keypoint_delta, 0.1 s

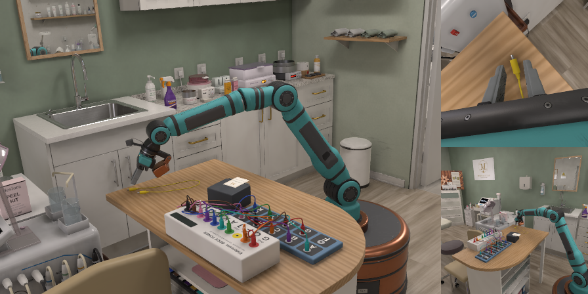R -393 693 1700, -52 85 -9, -16 0 99, 28. Base. Camera 740, -2 32 95, 100 6 0

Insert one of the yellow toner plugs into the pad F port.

R507535500486489498486489498 B500500500
